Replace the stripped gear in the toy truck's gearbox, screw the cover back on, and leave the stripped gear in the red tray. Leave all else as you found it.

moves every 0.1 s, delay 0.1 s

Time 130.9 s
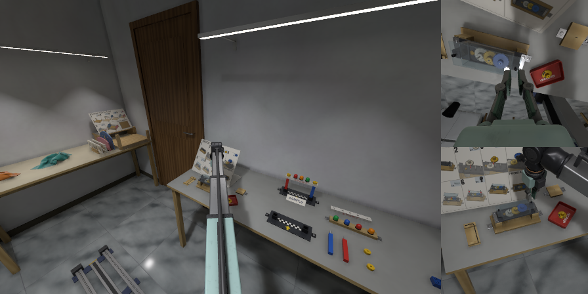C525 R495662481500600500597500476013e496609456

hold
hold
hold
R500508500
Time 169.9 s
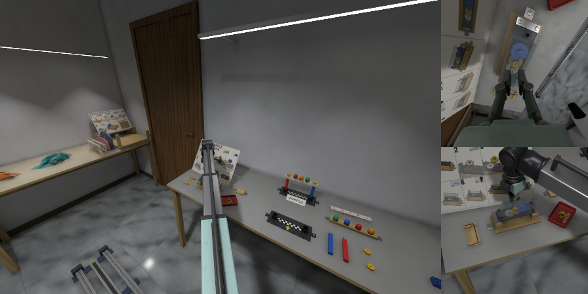C525 R479662492500600500497500400013e481609468

R483499511500436500500
R484500511500436500500
R484500511500436500500
R484500511500437500500
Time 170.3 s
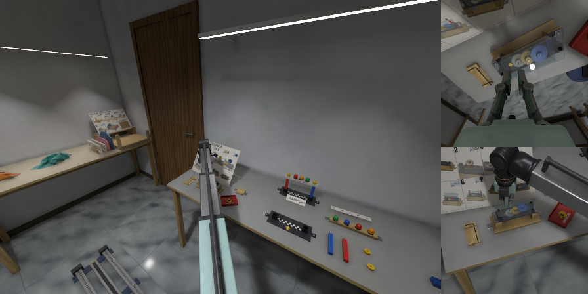C525 R473662496500600500569500428013e476608472

R484499510500440500500
R486499508500450500500
R490499506500464500500
R495500503500479500500
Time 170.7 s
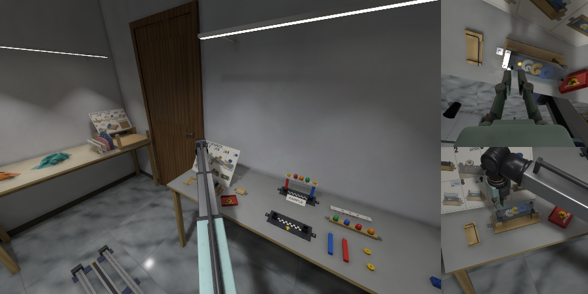C525 R468662499500600500598500478013e472608474

R498500501500490501500
hold
hold
hold
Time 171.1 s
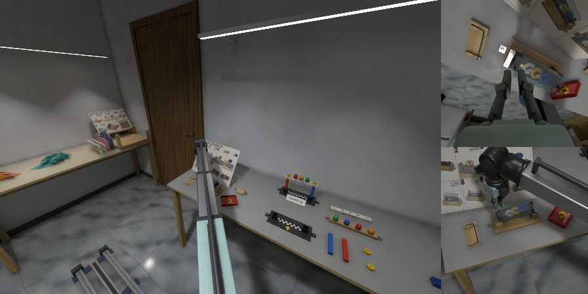C525 R467662500500600500600500492013e471608475

hold
hold
R500501501
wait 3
R501507499500500499500
R501514499
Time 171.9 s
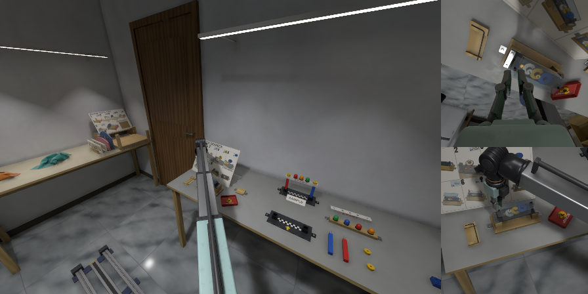C525 R467662500500600500600500491013e471609475

R501518500
R500515500
R500511500
R500507500
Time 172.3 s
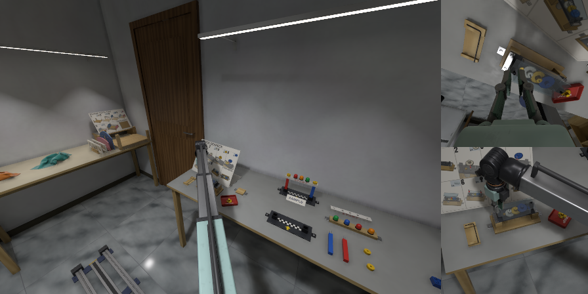C525 R467667500500600500600500492013e471613475

hold
hold
hold
R500500500500504500487
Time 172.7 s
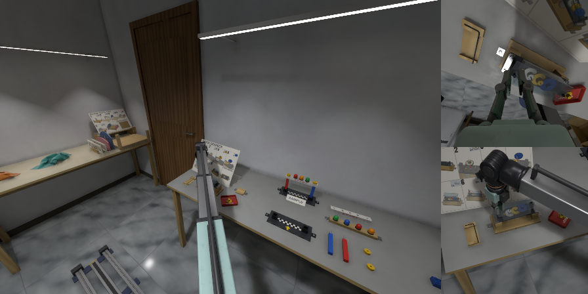C525 R467669500500600500600500492013e471614475

R500500500500523500500
R500500500500545500500
R500500500500560500500
R500500500500566500500
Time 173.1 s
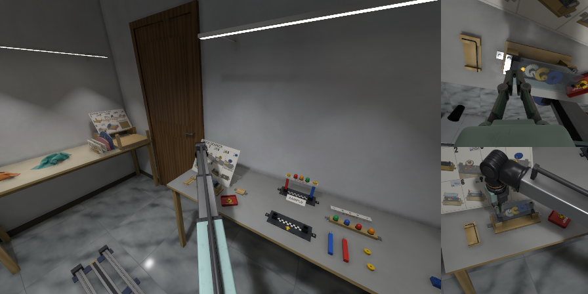C525 R467669500500600500587500450006e471614475

R500500500500567500500
R500500500500568500500
R501500500500567500500
R501500500500567500500
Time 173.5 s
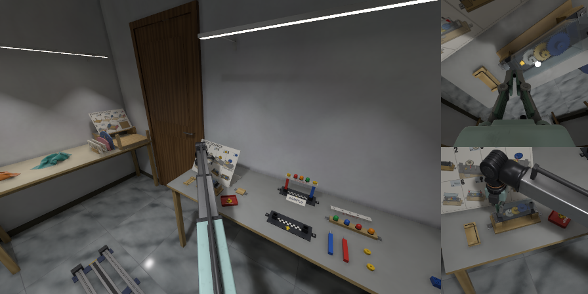C525 R467669500500600500522500402005e471614475

R501500500500567500500
R500500500500568500500
R500500499500568500500
R500500499500568500500
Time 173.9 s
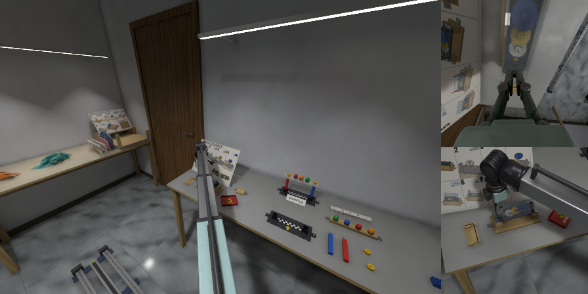C525 R467669500500600500443500418005e471614475

R501500499500567500500
R501500499500567500500
R501500499500568500500
R500500499500568500500
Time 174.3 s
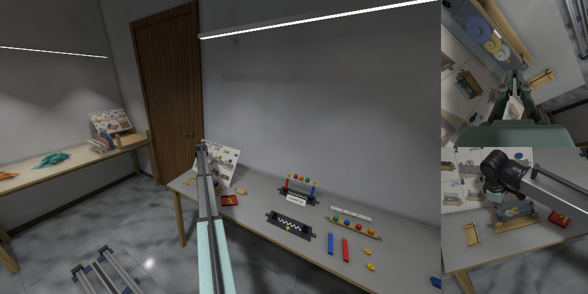C525 R467669500500600500403500476005e471614475

R500500499500568500500
R500500499500568500500
R500500499500568500500
R500500499500568500500
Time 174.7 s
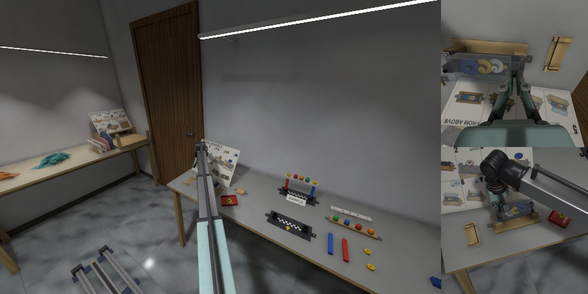C525 R467669500500600500417500555005e471615475

R500500499500567500500
R500500499500568500500
R500500499500568500500
R500500499500568500500
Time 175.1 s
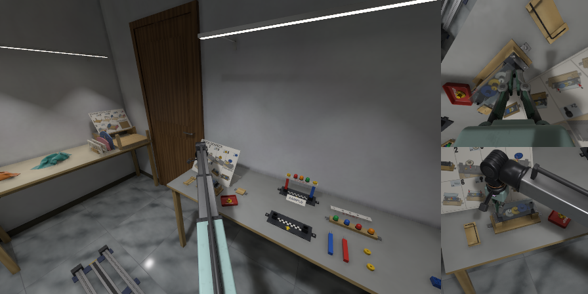C525 R468669500500600500485500599005e471614475

R500500500500567500500
R500500500500567500500
R500500500500568500500
R500500500500564500500
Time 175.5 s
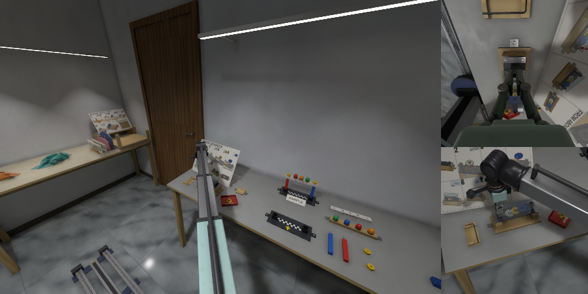C525 R468669500500600500570500572005e471615475

R500500500500545500500
R500500500500523500500
hold
hold
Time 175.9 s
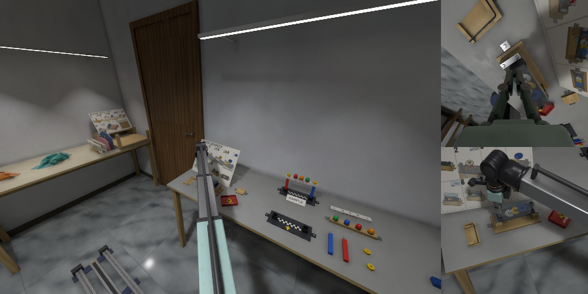C525 R468669500500600500592500539005e471615475

hold
R500500500500477500510
R500500500500454500507
R500500500500437500500
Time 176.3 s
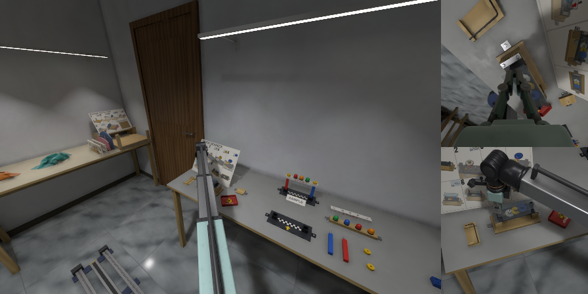C525 R467669500500600500581500559006e471615475

R500500500500433500500
R500500500500432500500
R500500500500433500500
R500500500500433500500
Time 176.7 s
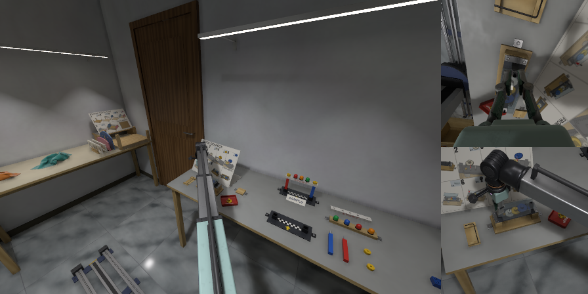C525 R467669500500600500512500599013e471614475

R500500500500433500500
R500500500500432500500
R500500500500432500500
R500500500500432500500
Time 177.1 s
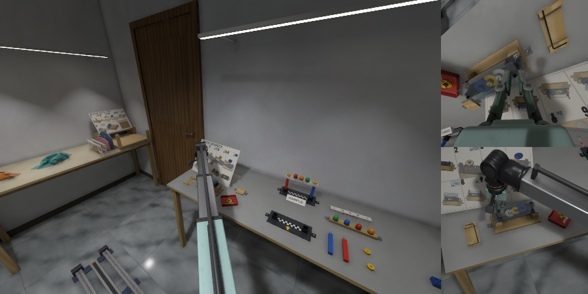C525 R467669500500600500435500576013e471614475

R500500500500433500500
R500500500500433500500
R500500500500433500500
R500500500500432499500
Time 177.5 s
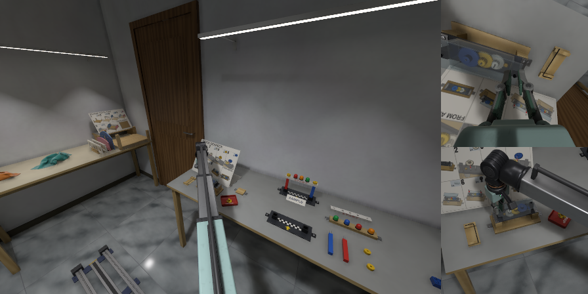C525 R467669500500600500400500503013e471614475

R500500500500432499500
R500500500500432500500
R500500500500433500500
R500500500500433500500
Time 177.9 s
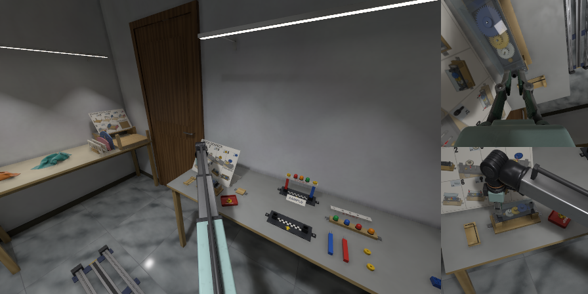C525 R468669500500600500423500436013e471614475

R500500500500433500500
R500500500500432500500
R500500500500432500500
R500500500500432500500
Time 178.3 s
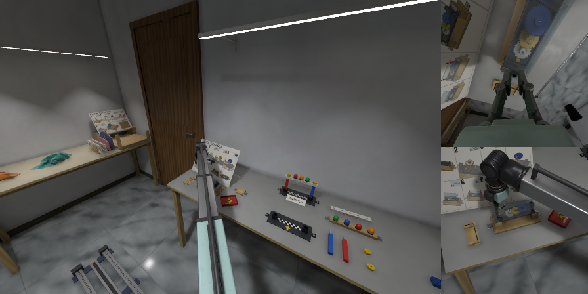C525 R467669500500600500495500400013e471614475

R500500500500433500500
R500500500500433500500
R500500500500433499500
R500500500500432499500
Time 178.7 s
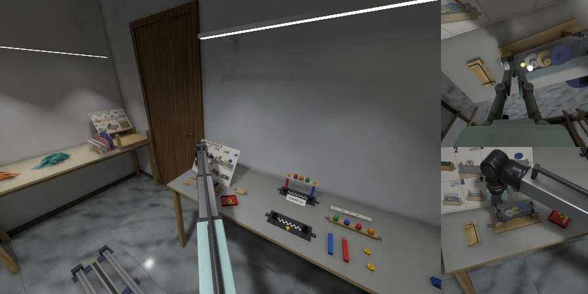C525 R468669500500600500577500436013e471614475

R500500500500436500500
R500500500500456500500
R500500500500481500487
R500500500500516500500
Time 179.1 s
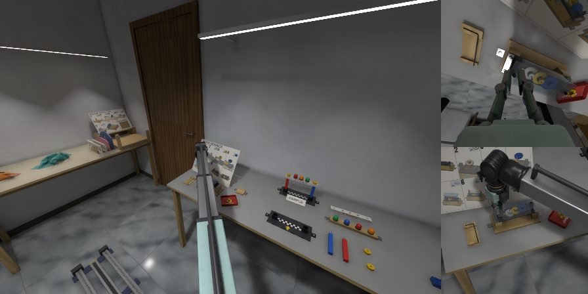C525 R467669500500600500599500488013e471614475

R500500500500544500500
R500500500500561500500
R500500500500566500500
R500500500500567500500
